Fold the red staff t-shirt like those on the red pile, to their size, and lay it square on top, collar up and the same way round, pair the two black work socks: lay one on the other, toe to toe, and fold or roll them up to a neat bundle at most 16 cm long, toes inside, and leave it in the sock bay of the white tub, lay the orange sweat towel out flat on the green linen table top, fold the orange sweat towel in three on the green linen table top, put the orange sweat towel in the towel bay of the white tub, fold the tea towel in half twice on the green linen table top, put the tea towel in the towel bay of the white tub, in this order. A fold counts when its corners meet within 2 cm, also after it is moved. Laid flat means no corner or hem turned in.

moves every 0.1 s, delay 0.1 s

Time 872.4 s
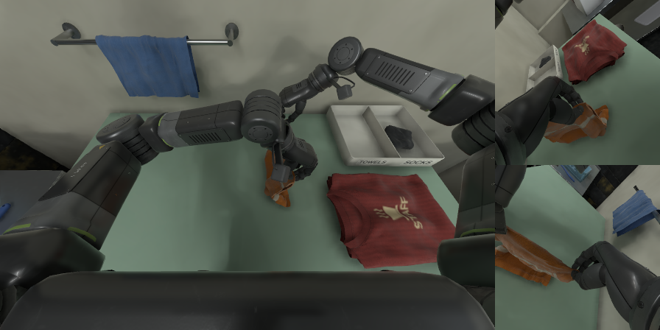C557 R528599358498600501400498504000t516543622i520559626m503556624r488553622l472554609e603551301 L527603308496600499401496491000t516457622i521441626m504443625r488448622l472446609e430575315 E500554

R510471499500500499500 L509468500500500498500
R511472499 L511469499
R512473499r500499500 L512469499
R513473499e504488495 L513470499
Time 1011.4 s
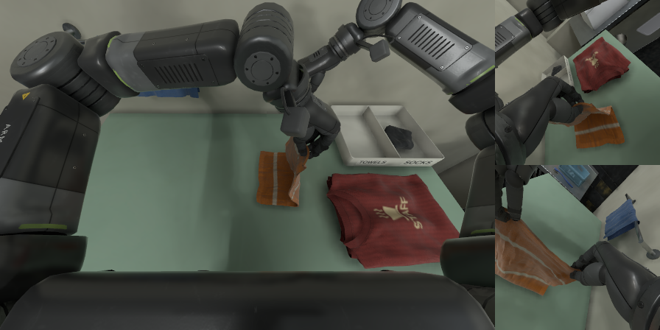C557 R534578356500600501400500504000t517541626i523552626m503549625r488547622l472549609e604547299 L529575308500600500400500491000t515455622i522444625m504444625r487448622l472446610e428539316 E500554

R516479498 L513478497
R517482499 L514480498
R518485499 L514483497
R520491498 L516488497
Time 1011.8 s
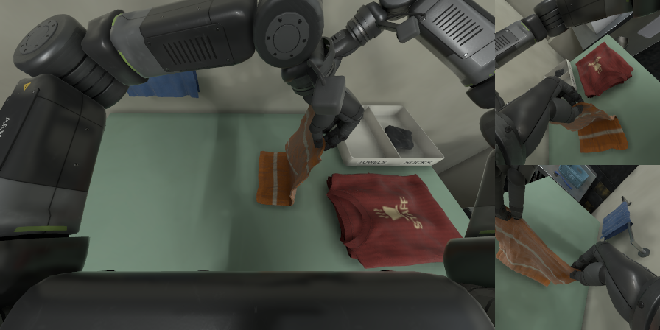C557 R541571356500600501400499504000t517541626i523552626m503549625r488547622l472549609e606545298 L534567308500600500400500491000t515455622i522444625m504444625r487447622l472446610e434535316 E500554

R522495498e509497491 L518492497
R519499498 L517496497
R512503498 L511500497
R498508499 L500508497
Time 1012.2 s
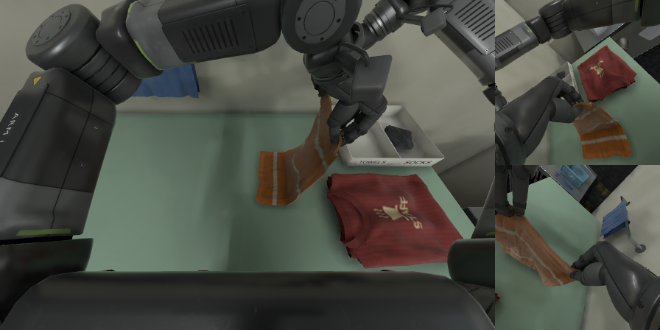C557 R548569356500600500400499504000t517541626i523552626m503549625r488547622l472549609e609544295 L540564307500600500400500491000t515455622i522444625m504444625r487447623l472446610e440533316 E500554

R487513500 L489515498
R480515500 L483518499e484509502
R480515500 L481516499e484507501
R482514500 L482514499e484508501
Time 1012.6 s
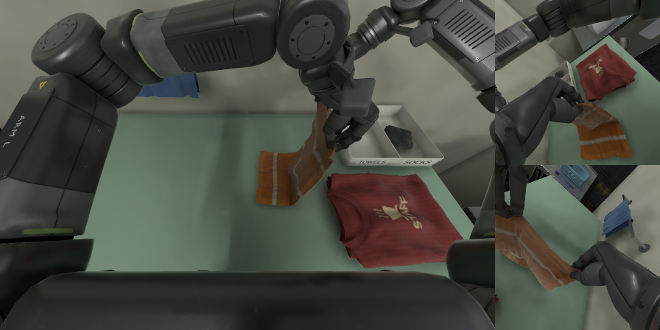C557 R545574356500600500400500504000t517541626i523552626m503549625r488547622l472549609e608546295 L538569307500600500400500491000t515455622i522444625m504444625r487447623l472446610e438535317 E500554

R483513500 L483514499e483508501
R482514501 L483515499
R481514501 L482514500
R481514501 L482514500
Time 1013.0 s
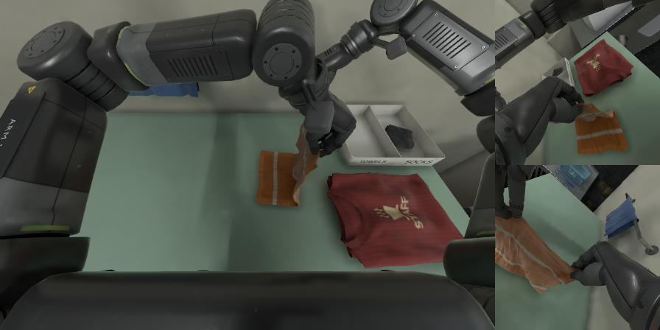C557 R539579356500600500400500504000t517541626i523552626m503549625r488547622l472549609e606548297 L532574307500600500400500491000t515455622i522444625m504444625r487447623l472446610e431538316 E500554

R482514501e494503505 L482514500
R482515500 L482515499
R482514500 L482515499
R482515500 L482515499
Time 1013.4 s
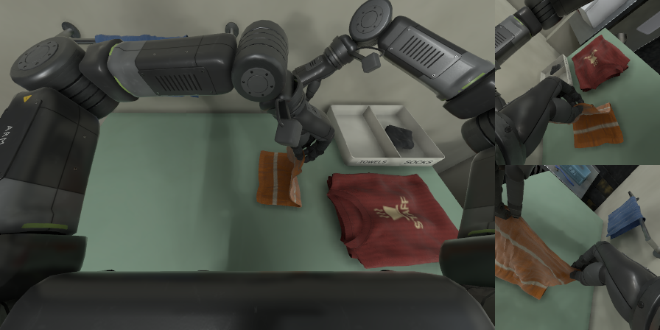C557 R532585356500600500400500504000t517541626i523552626m503549625r488547622l472549609e604550300 L526580308500600500400500491000t515455622i522444625m504444625r487447623l472446610e425542316 E500554

R482514501 L482515499
R482514501 L482515500
R482514501 L482515500
R483513500 L483514499
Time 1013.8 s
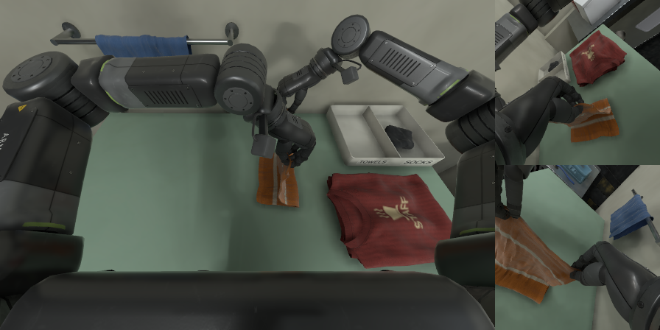C557 R526591357500600500400500504000t517541626i523552626m503549625r488547622l472549609e601552302 L520586308500600500400500491000t515455622i522444625m504444625r487447623l472446610e418546315 E500554

R485512500 L485512499
R488508500 L489509499
R492505500 L493505499
L496502499
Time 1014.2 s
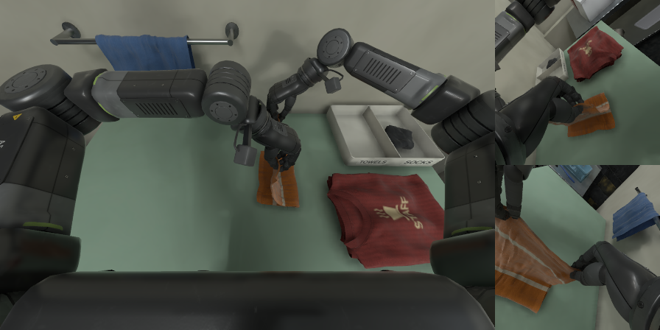C557 R520596357500600500400500504000t517541626i523552626m503549625r488547622l472549609e598555304 L515591309500600500400500491000t515455622i522444625m504444625r487447623l472446610e413550314 E500554

hold
R500499499
hold
hold
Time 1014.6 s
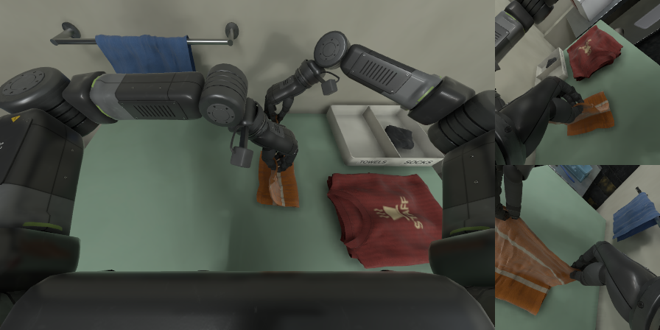C557 R519597357500600500400500504000t517541626i523552626m503549625r488547622l472549609e597555305 L514592309500600500400500491000t515455622i522444625m504444625r487447623l472446610e412550313 E500554

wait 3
R498500500 L498500499
R496501501 L496502500
R492503502 L493506501
R489505503e492499505 L490509502
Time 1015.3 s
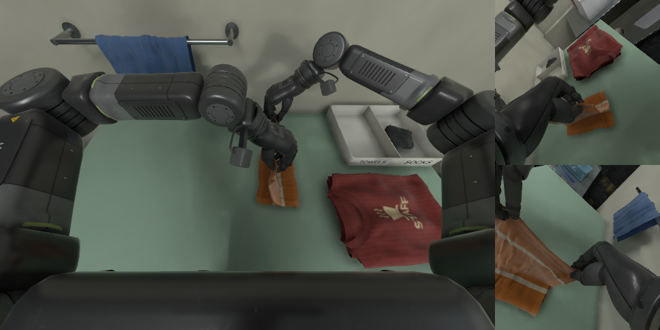C557 R518597357500600500400500504000t517541626i523552626m503549625r488547622l472549609e597555305 L513592309500600500400500491000t515455622i522444625m504444625r487447623l472446610e411551313 E500554

R485506504 L488512503
R483506504 L487513504
R481506504 L486514503
R480506504 L486514502
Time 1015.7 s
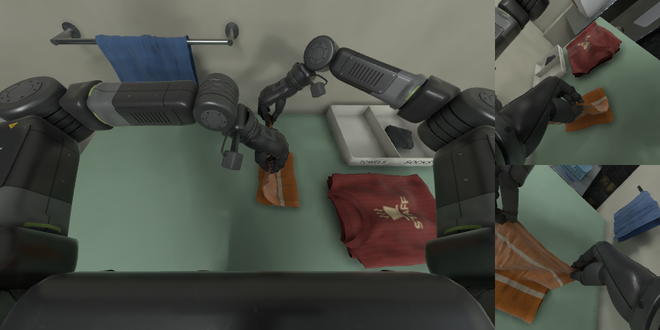C557 R514600359500600500400500504000t517541626i523552626m503549625r488547622l472549609e593555308 L509597311500600500400500491000t515455622i522444625m504444625r487448622l472446610e407554312 E500554

R484506503 L488514502
R490508501500500501500 L490515501
R498512499501500503500 L496516500500500502500
R503516498501500504500 L502518498500500503500e506504503
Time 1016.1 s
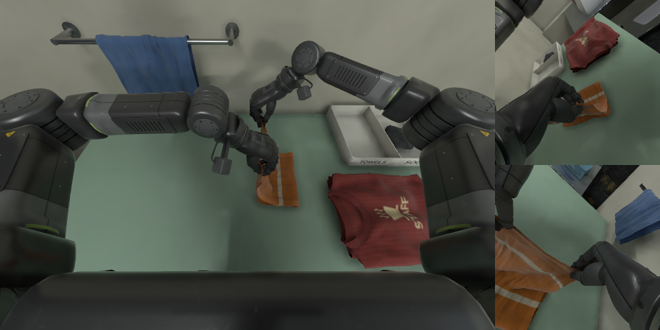C557 R508603360500600500400500504000t517541626i523552626m503549625r488547622l472549609e589557310 L505603312500600500400500491000t515455622i522444625m504444625r487448622l473447610e403557309 E500554

R508517498501500505500 L507517498500500505500
R511514498500500505500 L509515498500500505500
R514512497500500506500 L512512497499500506500
R516511496500500506500e515510489 L515512496499500506500
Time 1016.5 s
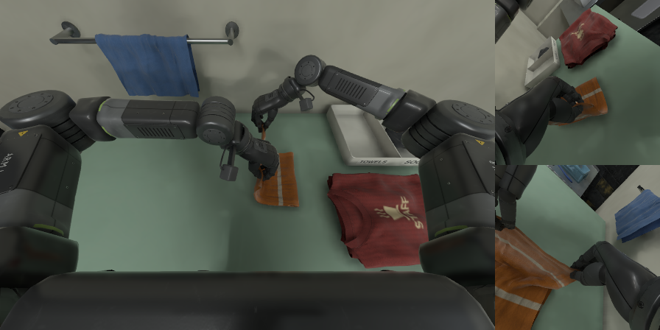C557 R509608360495600501400495504000t517541626i523552626m503549625r488547622l472549609e592562308 L506609312496600500401496491000t515455622i522444625m504444625r487448622l473447610e407558311 E500554

R517511496500500506500 L517511496500500506500
R517511496500500506500 L518511496500500505500
R516512496500500505500 L516512496500500505500
R515511497501500505500 L515511496500499505500
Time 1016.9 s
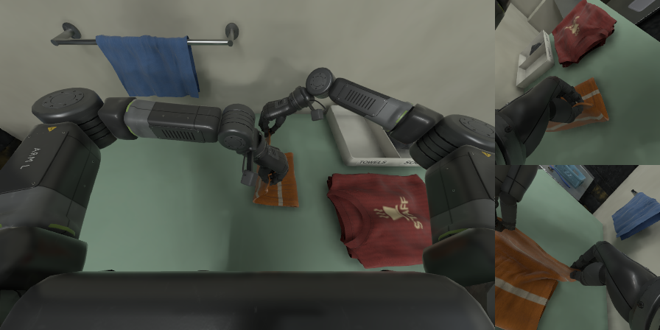C557 R515613359487599501401487504000t517541626i523552626m503549625r488547622l472549609e598567303 L511614311488599499401488491000t515455622i522444625m504444625r487448622l473447610e417559315 E500554

R514511497501500505500 L515511496500500505500
R515511496500500505500 L515511496499500506500
R515511496500500505500 L515512496499500505500
R515512496500500505500 L515512496500500505500
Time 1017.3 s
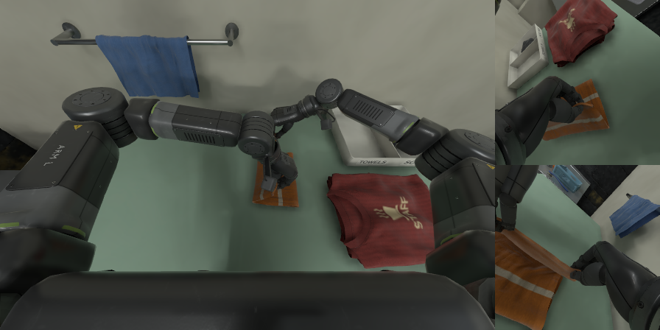C557 R521618358479598502402479504000t517541626i523552626m503549625r488547622l472549609e602572299 L518619310480598498403480491000t515455622i522444625m504444625r487448622l473447610e426561317 E500554

R514512497500500506500 L514512496500500505500
R514511497500500506500 L514512496500500506500
R514511497501500506500 L514512496499500506500
R514512497501500505500 L514512496500500506500
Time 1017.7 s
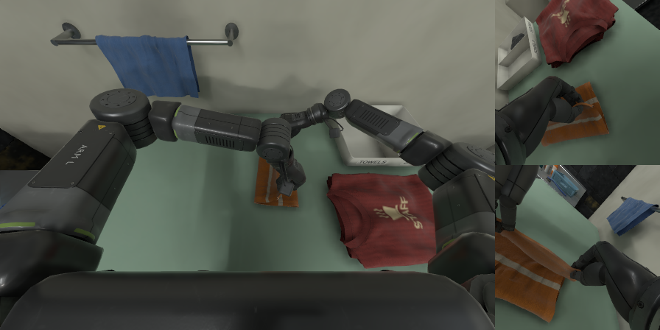C557 R527623357471596501404471504000t517541625i523552626m503549625r488547622l472549609e605576294 L523624308472596497404472491000t515455622i522444625m504444625r487448622l473447610e436562318 E500554

R514513497500500506500 L514512497500500505500
R514512497500500506500e504508492 L514512497500500505500e525509498
R513511497500500506500 L513512497499500505500e523517496
R512510497500500504500 L511511496500500505500e521522494
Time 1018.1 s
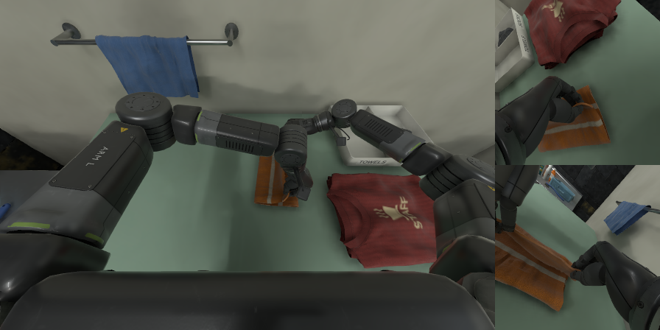C557 R532628356464593502407464504000t516541625i523552626m503549625r488547622l472549609e607581291 L529629308465594497407465492000t515455622i522444625m504444625r487448622l473447610e446564318 E500554

R508508498500500503500 L508508497500500504500e515520494
R505504499500500502500 L505504498e510514496
L502501499500499501500e505508498
hold
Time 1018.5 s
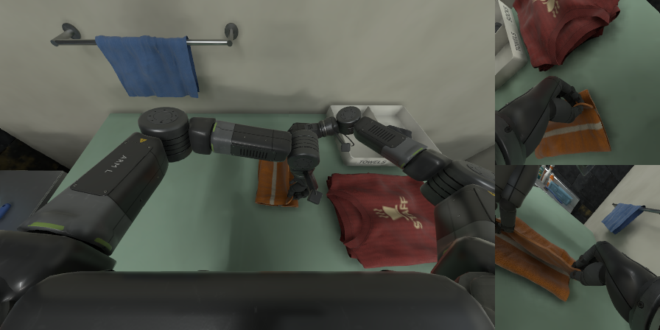C557 R536632356459591502409459504000t516541625i523552626m503549625r488547622l472549609e608583289 L532633307460592496409460492000t515455622i522444625m504444625r487448622l473447610e452571316 E500554

L499499499
hold
R499499499
R500500499
R501501499501500501500 L501501498500500501500e503505498
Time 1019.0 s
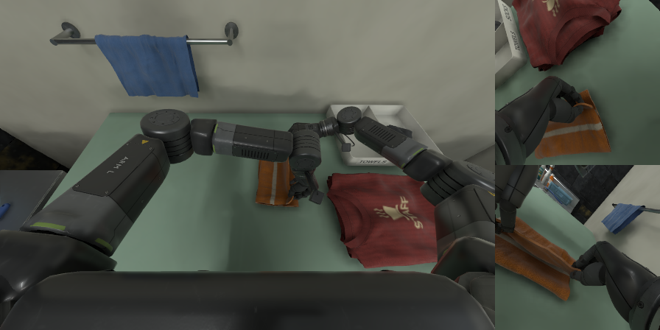C557 R536632356459591502409459504000t516541625i523552626m503549625r488547622l472549609e608583288 L533633307459591496409459491000t515455622i522444625m504444625r487448622l473447610e452572315 E500554

R503503499501500502500 L503503498e507510496
R505506498500500503500 L506506497500500503500e512512494
R507509498500500504500 L507507498500500504500e515511494
R507511497500500504500 L507509498500500504500e516512493
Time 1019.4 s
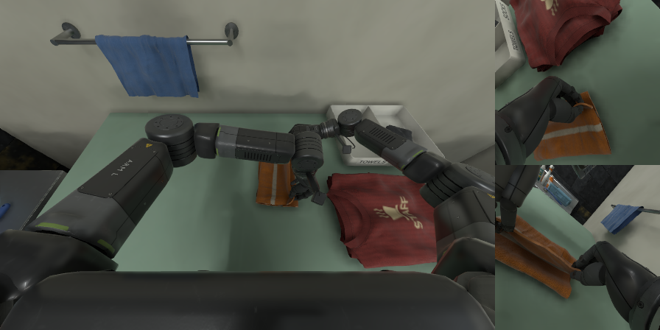C557 R537633355457590503410457504000t516541625i523552626m503549625r488547622l472549609e608584288 L534634307458591496410458491000t515455622i522444625m504444625r487448622l473447610e455575314 E500554

R508510498500500504500 L507509498500500504500e516512493
R507510499500500504500 L506509498500500504500e516512492
R506509499500500504500 L505508498500500504500e514509493
R504506499 L504506499500500503500
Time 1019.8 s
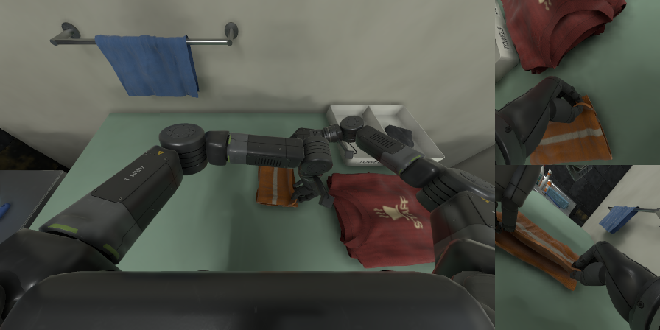C557 R540638355452588502412452504000t516541625i523552626m503549625r488547622l472549609e607587286 L537638306453588495412452492000t515455622i522444625m504444625r487448622l473447610e460579312 E500554

R502502499501500501500 L502503499
L500501499
hold
R500499500500500500500
